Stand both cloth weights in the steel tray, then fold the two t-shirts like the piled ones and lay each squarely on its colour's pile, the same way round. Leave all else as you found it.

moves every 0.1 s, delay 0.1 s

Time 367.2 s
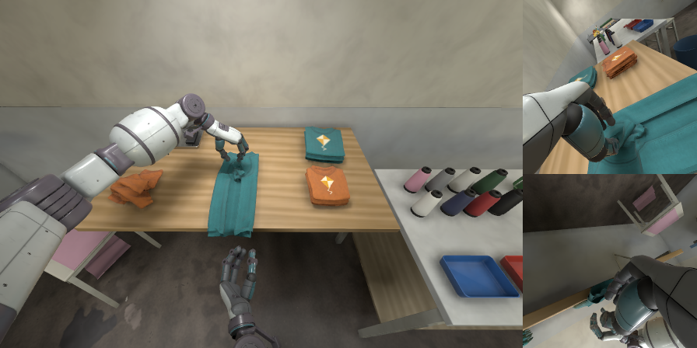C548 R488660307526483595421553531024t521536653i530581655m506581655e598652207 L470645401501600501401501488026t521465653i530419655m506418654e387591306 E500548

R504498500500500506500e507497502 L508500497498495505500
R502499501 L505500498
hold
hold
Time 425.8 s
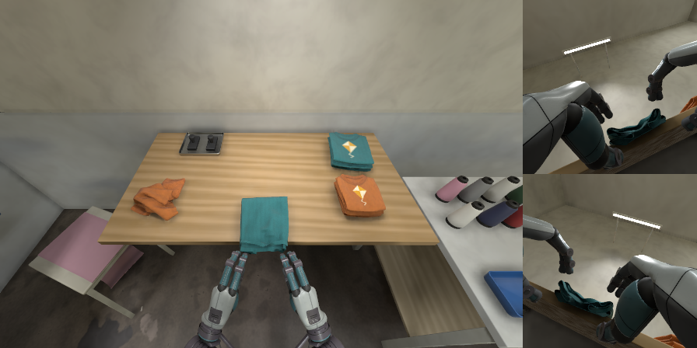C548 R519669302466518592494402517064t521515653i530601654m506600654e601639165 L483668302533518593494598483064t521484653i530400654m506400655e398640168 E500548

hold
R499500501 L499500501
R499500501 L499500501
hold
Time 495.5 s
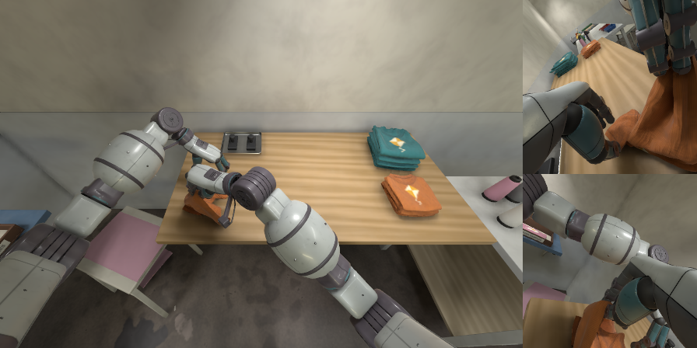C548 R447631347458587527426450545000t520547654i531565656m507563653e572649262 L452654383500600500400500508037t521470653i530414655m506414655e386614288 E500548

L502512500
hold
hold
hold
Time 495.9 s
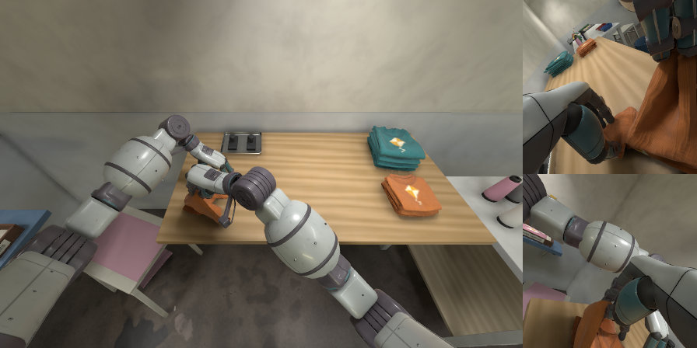C548 R447631347458587527426450545000t520547654i531565656m507563653e572649262 L453658383500600500400500508037t521470653i530414655m506414655e387615287 E500548

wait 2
L500501500
L500503500
L501505501
L501506501
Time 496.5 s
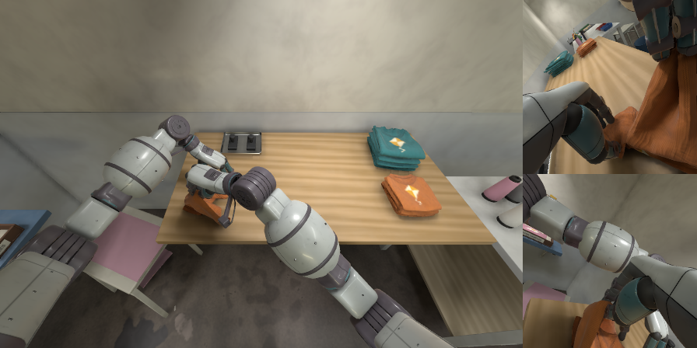C548 R447631347458587527426450545000t520547654i531565656m507563653e572649262 L453659383500600500400500508037t521470653i530414655m506414655e387615287 E500548

L501506500
L500506500
L500506500
L500505500
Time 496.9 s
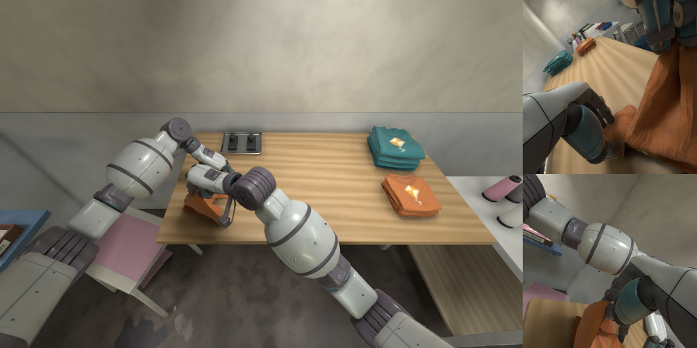C548 R447631347458587527426450545000t520547654i531565656m507563653e572649262 L453661383500600500400500508037t521470653i530414655m506414655e388616287 E500548

L500504499
L499504499
L499503500
L500503500
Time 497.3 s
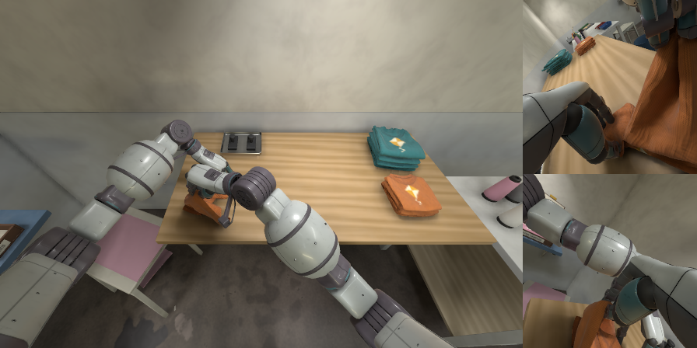C548 R447631347458587527426450545000t520547654i531565656m507563653e572649262 L453663383500600500400500508037t521470653i530414655m506414655e388616287 E500548

hold
L500503500
L500500500m500500499
L500500500
hold
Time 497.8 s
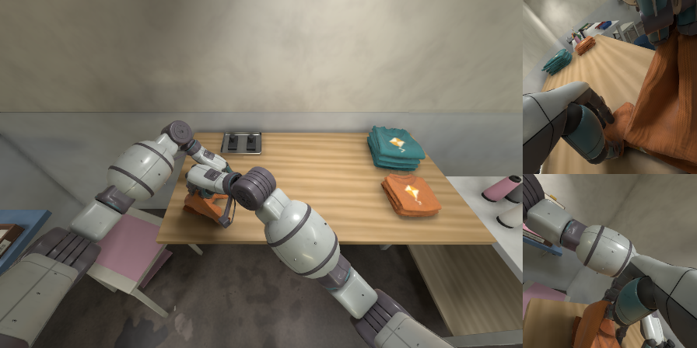C548 R447631347458587527426450545000t520547654i531565656m507563653e572649263 L453663383500600500400500508036t521471653i530414655m506414655e388616287 E500548

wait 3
L500501500
L500502500
Lt501499499
L500503500i500500499
Lm500500501
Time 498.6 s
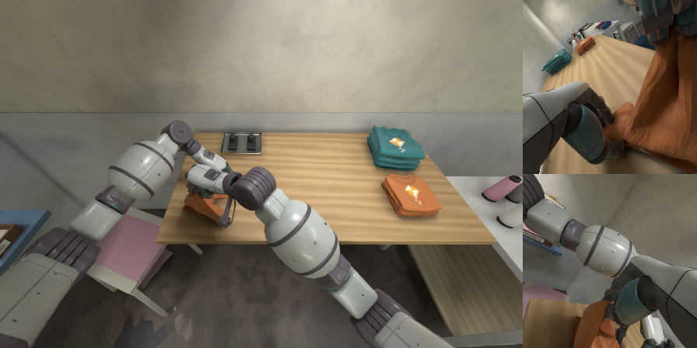C548 R447631347458587527426450545000t520547654i531565656m507563653e572649263 L453664383500600500400500508036t521470653i530414655m506414654e388616287 E500548

hold
hold
L500503500t500496500i500503500m500501500
Lt500491499i500506500m500502499
Lt500491499
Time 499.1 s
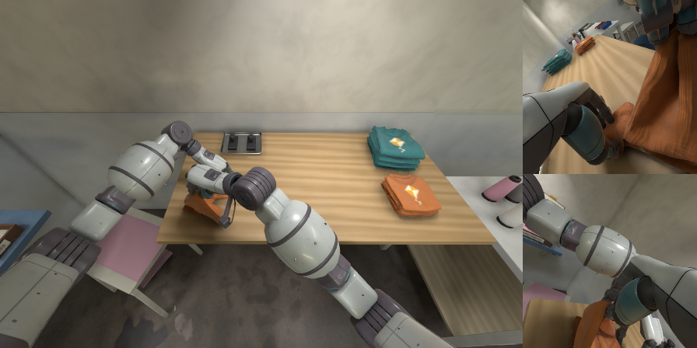C548 R447631347458587527426450545000t520547654i531565656m507563653e572650263 L453664383500600500400500508033t522468652i530415654m506415654e388617287 E500548

Lt500494499m500502499
Li500503500m500502500
Lt501491498i500507498m500505499
Lt502482494i500514496m500508498
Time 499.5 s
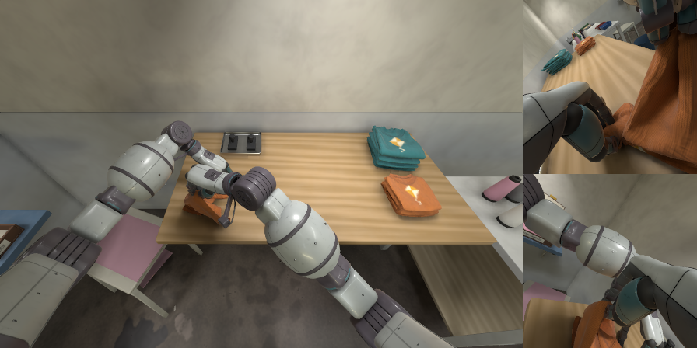C548 R447631347458587527426450545000t520547654i531565656m507563653e572649263 L453664383500600500400500508022t522461651i530419654m506417653e388617287 E500548

Lt502480494i500514496m500508498
L500502500t501485495i499511497m500506499
L500503500t501487496i499511497m500505499
Lt501486495i499512496m500505499
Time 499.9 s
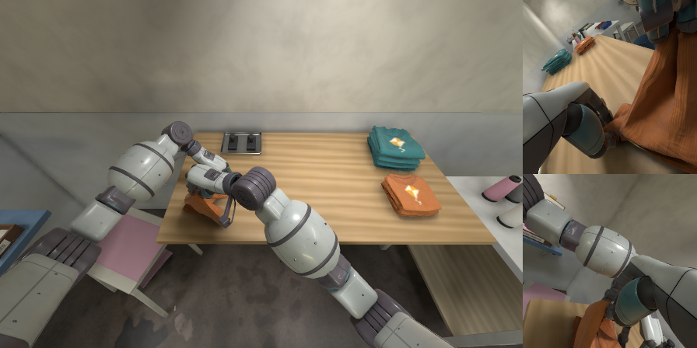C548 R447631347458587527426450545000t520547654i531565656m507563653e572649263 L453664383500600500400500508005t522451649i529426652m506425652e388617287 E500548

Lt502485495i500512496m500505499
Lt502484494i500513496m500505499
Li500514496m501505499
Lt502483494
Li500515495m500506498
Lm500506498
Lt502481493i499515495
Li499516495m500506498
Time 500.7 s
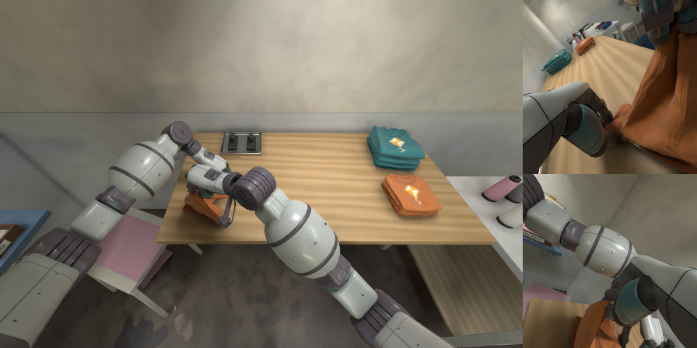C548 R447631347458587527426450545000t520547654i531565656m507563653e572650263 L453664383500600500400500508003t523451651i530427654m506428653e388617287 E500548

L499503500
Lt502480492
Li500517493m501507497
hold
Li499517494
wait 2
Lt501479492
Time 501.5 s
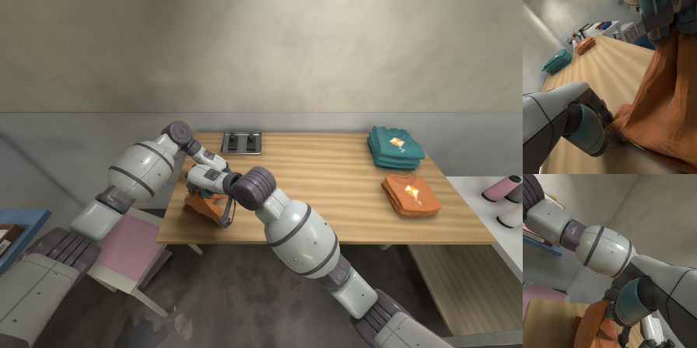C548 R447631347458587527426450545000t520547654i531565656m507563653e572649263 L453664383500600500400500508003t523451651i529427654m506430653e388617287 E500548

L500503501
hold
hold
Li500518493
Lt502478491
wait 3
L499502500
L499501500
L500500500
L500498501
L500497501
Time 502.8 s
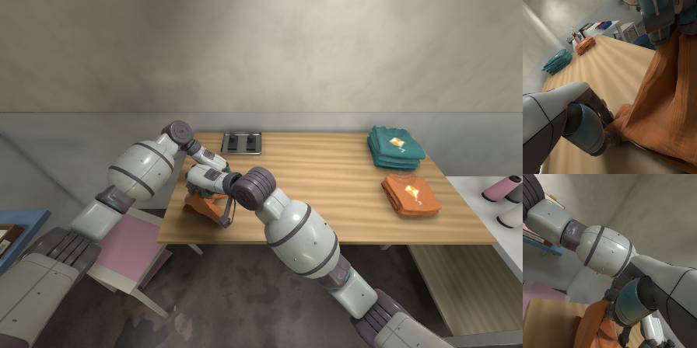C548 R447631347458587527426450545000t520547654i531565656m507563653e572649262 L453663383500600500400500508003t523451651i531427654m506429653e388616287 E500548

L500496501
L500495501
L500492502
L500489503
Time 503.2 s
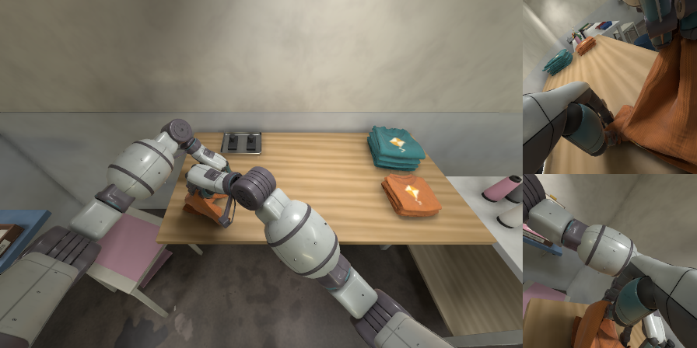C548 R447631347458587527426450545000t520547654i531565656m507563653e572649262 L453661384500600500400500508003t523451651i531427654m506429653e388616288 E500548

L500486504
L500485504
L500485504
L499487503
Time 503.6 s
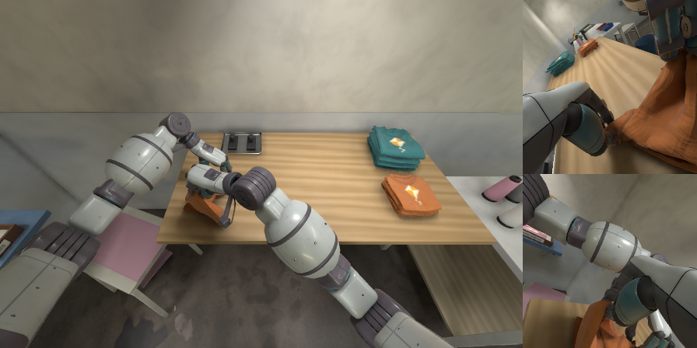C548 R447631347458587527426450545000t520547654i531565656m507563653e572649262 L453656385500600500400500508003t523451651i531427654m506429653e388614289 E500548

L500492502
L500498501
hold
hold
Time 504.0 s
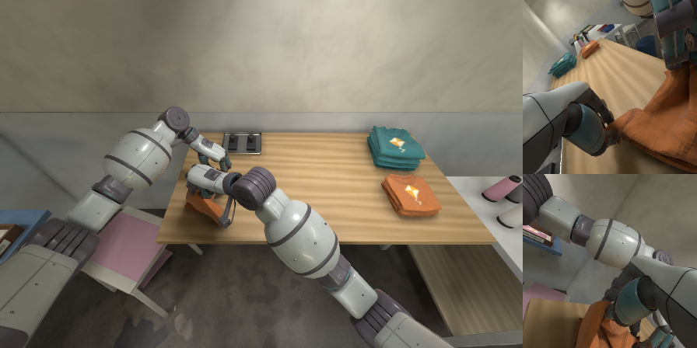C548 R447631347458587527426450545000t520547654i531565656m507563653e572649262 L453652386500600500400500508003t523451651i531427654m506429653e388613291 E500548

hold
hold
R501497500 L500493503500499499500
R502494500500501500500 L500486506500497499500
R504490501500502499500 L500478510500495498500
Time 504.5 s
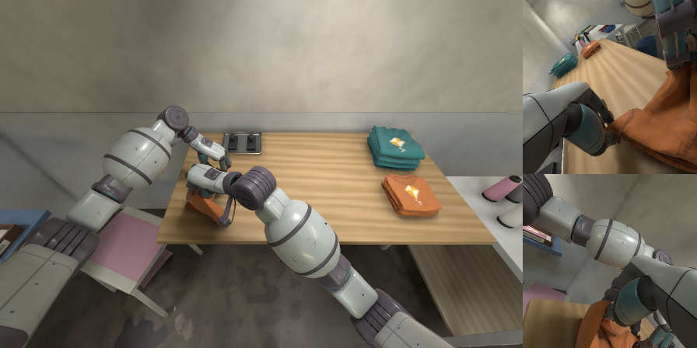C548 R448630347458587527426450546000t520547654i531565656m507563653e572649263 L453649388501600500400501506003t523451651i531427654m506429653e388612291 E500548

R505488500499502499500 L501474511500494498500
R505486501499502499500e506493512 L501471512500493498500
R506486501499502499500e514489518 L502470512500493497500
R507485502499502499500e511490516 L502470512501493497500
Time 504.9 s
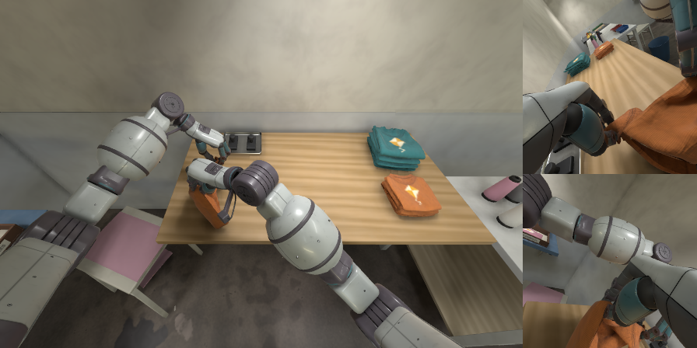C548 R450624347460587527427452548000t520547654i531565656m507563653e574647267 L454637393505600500400505496003t523451651i531427654m506429653e388608294 E500548

R506485502499502499500e503494511 L502471510501493497500
R506483502500502499500 L501469510500493497500
R506483501500502499500 L502470509500493497500
R507482502499503499500 L503470508501493497500
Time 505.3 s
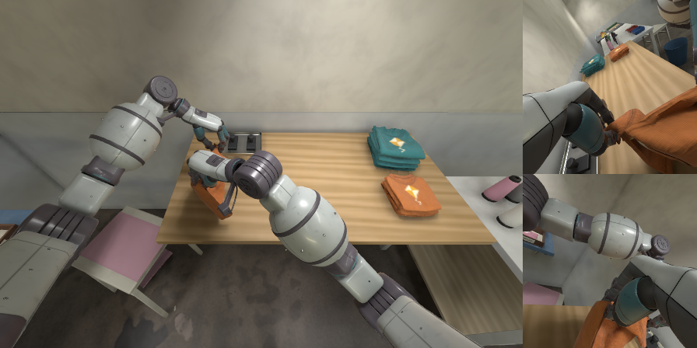C548 R453617348462588528428453551000t520547654i531565656m507563653e575644272 L455624397509600501401509485003t523451651i531427654m506429653e388605297 E500548

R507482503499503499500 L503469507501493497500
R507481504499503499500 L503469507501493497500
R508480505499503498500 L504470507501492497500
R508479505499503498500 L504470506501492496500
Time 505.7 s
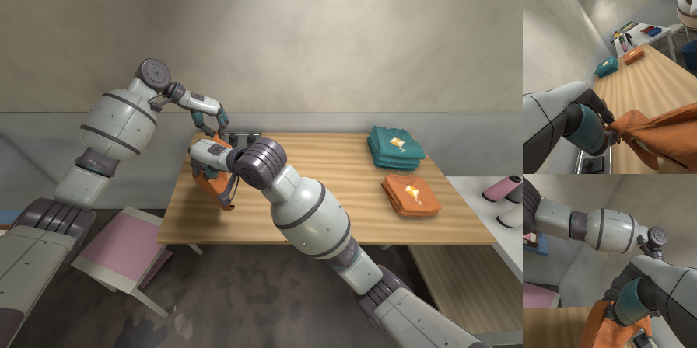C548 R457609350465589528430455555000t520547654i531565656m507563653e573642276 L457611400513599504404513475002t523451651i531427654m506429653e388602299 E500548

R508478505499503499500 L504468506501492496500
R508478505499503499500m500493497 L505469506501493497500
R508479505499503499500 L505469505501493497500
R508479506499503499500e506484521 L506470505501492496500
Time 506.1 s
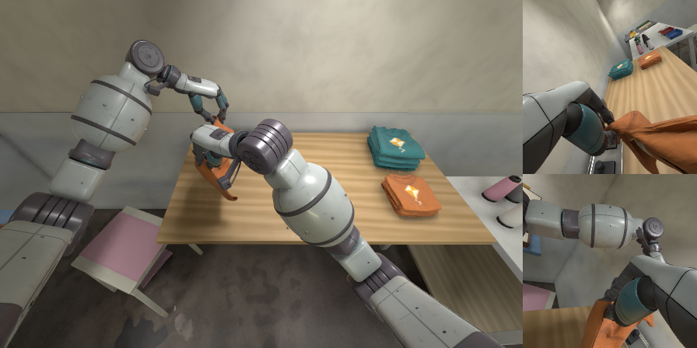C548 R460601352467590529431456558000t520547654i531565656m506562653e572639281 L459599403517598507408518466002t522451651i531427654m506429653e388600301 E500548

R509479506499502499500e515478526 L506470506502492496500
R510477506500502499500i497477490e512480522 L506469506502493497500e499490505
R510478506500502500500e505485516 L507469505502493497500
R509477506500502500500 L507469505502493496500
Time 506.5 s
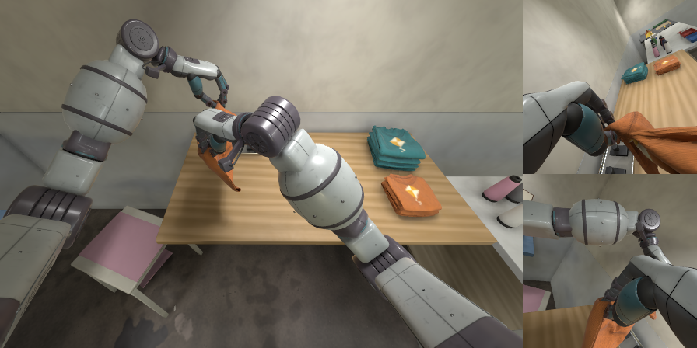C548 R464590355469590529433457561000t520547654i532565656m506562653e576630292 L462583405521597512414524455002t522451651i531428654m506429653e388596303 E500548

R509478506500502500500 L507472504502493496500
R508479506500502500500 L507473504502494497500
R507482505 L507477504502495497500
R506486504500501500500 L506481503501496497500
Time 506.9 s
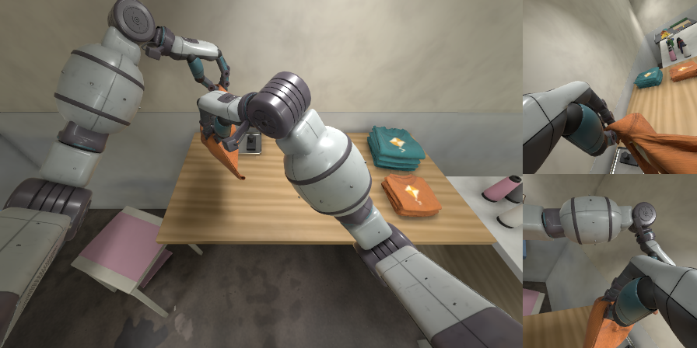C548 R468581357470590530435457563000t520547654i532565656m506562653e576625297 L465572407524596517420530448002t522451651i531428654m506429653e389593306 E500548

R504490503 L504487501501497498500
R502495501 L502493501m500507497
L500498500500499500500
hold
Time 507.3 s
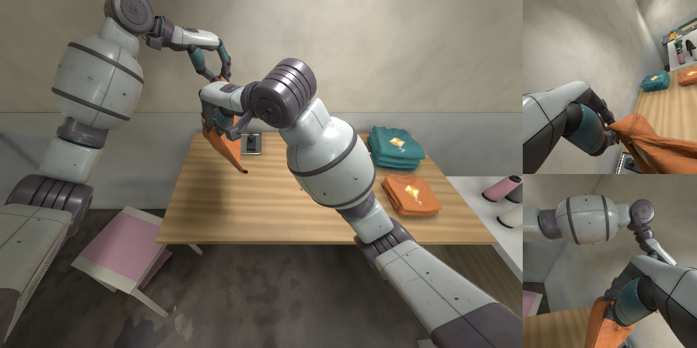C548 R469578358470590530435457563000t520547654i532565656m506562653e576624299 L466568408525595518422531445002t522451651i531428654m506429653e390592307 E500548

L500500500
hold
hold
hold
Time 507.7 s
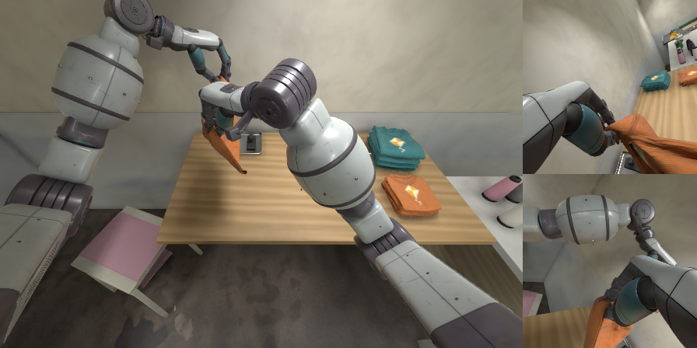C548 R469578358470590530435457563000t520547654i532565656m506562653e576624299 L466568408525595518422531445002t522451651i531428654m506430653e390592307 E500548

hold
hold
hold
hold
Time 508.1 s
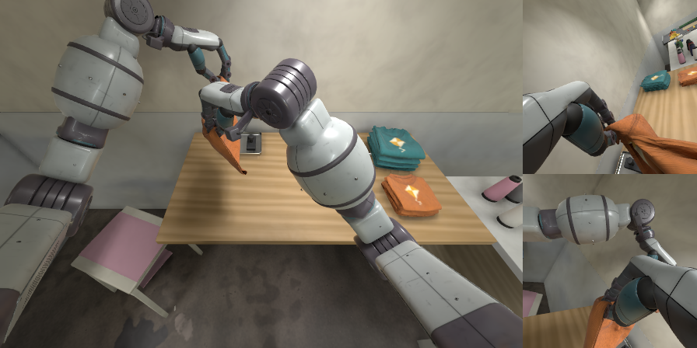C548 R469578358470590530435457563000t520547654i532565656m506562653e576624299 L466568408525595518422531445002t522451651i531428654m506430653e390592307 E500548

hold
hold
hold
hold
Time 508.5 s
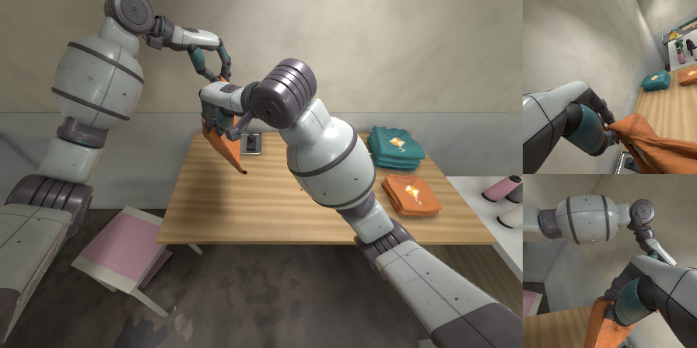C548 R469578358470590530435457563000t520547654i532565656m506562653e576624299 L466568408525595518422531445002t522451651i531428654m506430653e390592307 E500548

hold
hold
hold
R508500499499499499500 L506500499499498501500
R517500498498497498500 L513501497499495501500
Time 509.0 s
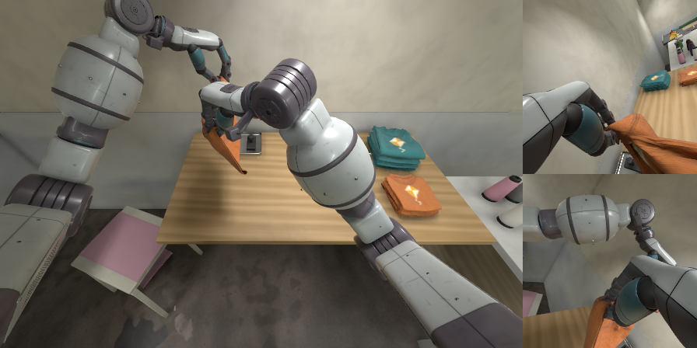C548 R469578358470591530435458563000t520547654i532565656m506562653e577624299 L466568408525595518422531445002t522451651i531428654m506430653e390592307 E500548

R527500498498494498500 L522500494498493502500
R533501497497492497500 L527500493498492503500
R535501497497492497500 L528500493498491503500
R534502497497492497500 L527501492498490503500
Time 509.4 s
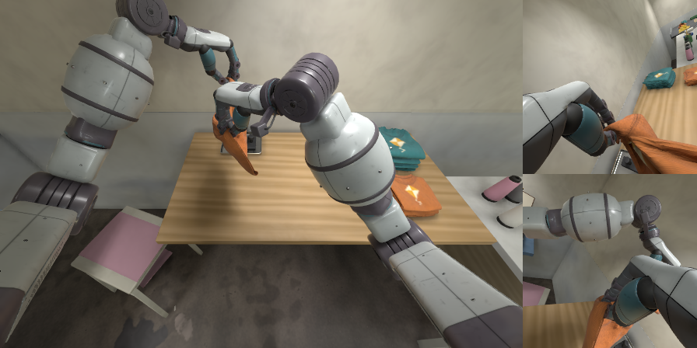C548 R481579357471593525428462558000t520547654i532565656m506562653e589621297 L475569406520596518428526436002t521451651i531428654m506430653e393592309 E500548

R533503497497492496500 L527501492498490502500
R534502497497492496500 L527500493497491502500
R534502497496492497500 L527500493497491503500
R535502498496492497500e523493492 L528500492498491503500
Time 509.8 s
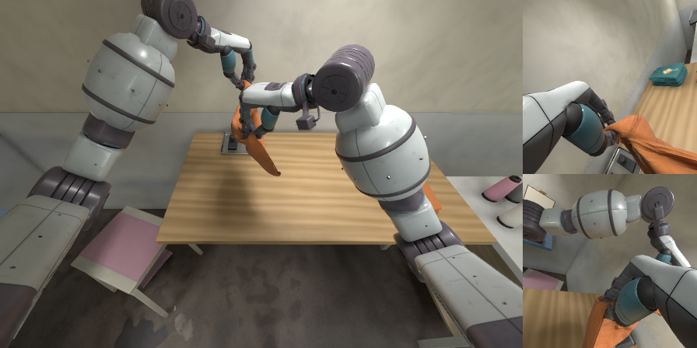C548 R494580355473594519421467551000t520547654i532565656m506562653e599618294 L486569403515598516436522426002t521451651i531428654m506430653e398592312 E500548

R535502498497492496500 L528500492498491502500
R533502496498492496500 L527501492497491502500
R533502496498492496500 L526501492497491502500
R534503497498492496500 L526501492497491502500
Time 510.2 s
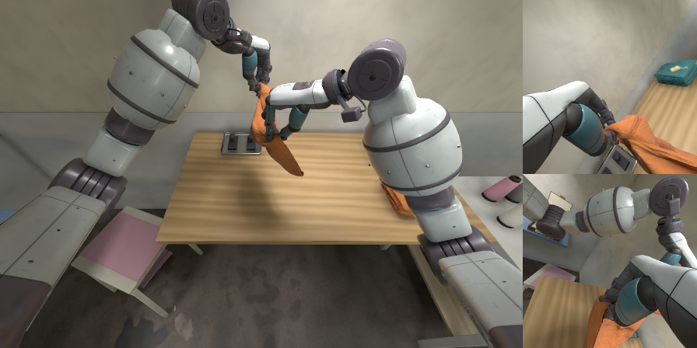C548 R511581354477597512413474541000t520547654i532565656m506562653e612614289 L499570399509599514448516416002t520451651i531429654m506430653e408590317 E500548

R533503497498492496500 L527500492497491501500
R533503497498492497500 L527500492497491501500
R530503497498493497500 L524501493498492502500
R526502498499494497500e512495494 L521500494498493502500
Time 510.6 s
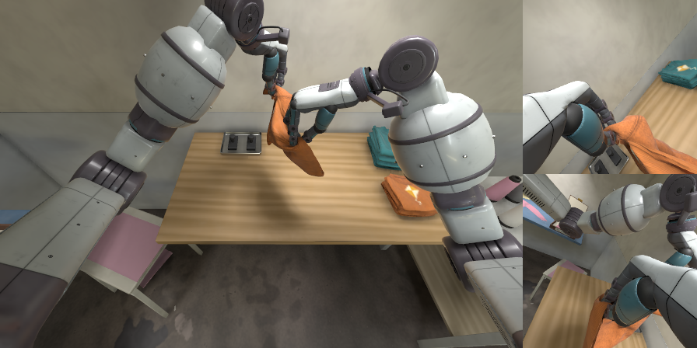C548 R526583352480598507407479531000t520547654i532565656m506562653e621611285 L510570395505599510459512409002t520451651i531429654m506430653e419588321 E500548

R520502498499495497500e508496496 L516500495498495501500
R514502499499497498500 L511500496499497501500
R507500499 L505500498500498501500
R502500500499499499500 L502500499500499500500
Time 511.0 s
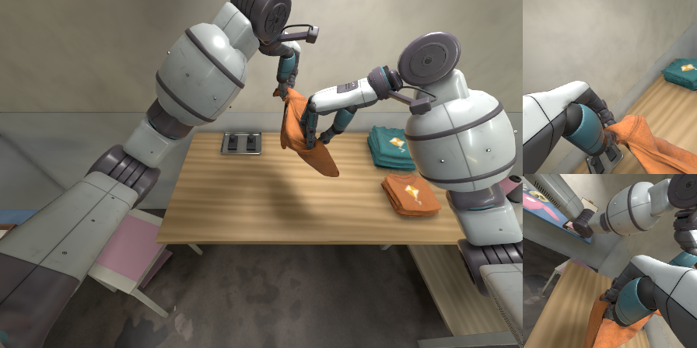C548 R533583351483598505405482525000t520547654i532565656m506562653e623610284 L516570394503600509465509407002t520451651i531429654m506430653e423587323 E500548

hold
R499500500
hold
hold
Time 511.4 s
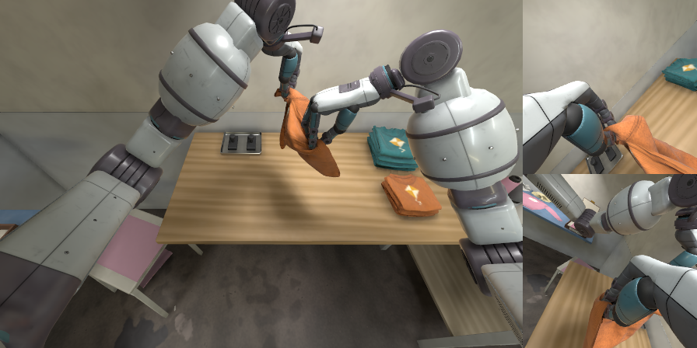C548 R534583351483599504405483524000t520547654i532565656m506562653e624609284 L516570393503600509466509406002t520451651i531429654m506430653e424587323 E500548

hold
hold
hold
hold
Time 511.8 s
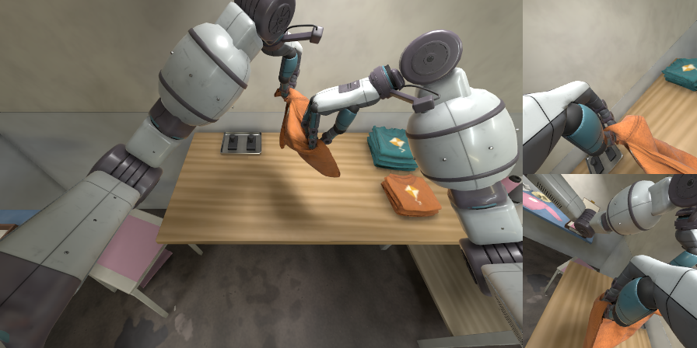C548 R534583351483599504405483525000t520547654i532565656m506562653e624609284 L516570393503600509466509406002t520451651i531429654m506430653e424587323 E500548

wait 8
R503499504500498501500 L492500499501497500500
R505498509501496501500 L484501498502494499500
R507497514500494501500 L477501496503491499500
R507497518500492501500 L473501493504488499500
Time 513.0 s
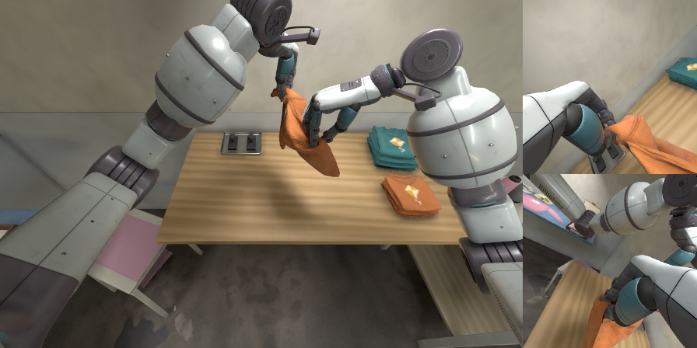C548 R535583353482598505404482522000t520547654i532565656m506562653e623609285 L513570393503599511470511405002t520451651i531429654m506430653e421588322 E500548

R506496521500491502500 L470501490505487499500e478506491
R504496523500491502500 L471501487504487499500
R502496525501492501500 L473500484504486500500
R500496525501492501500 L476499482504487500500
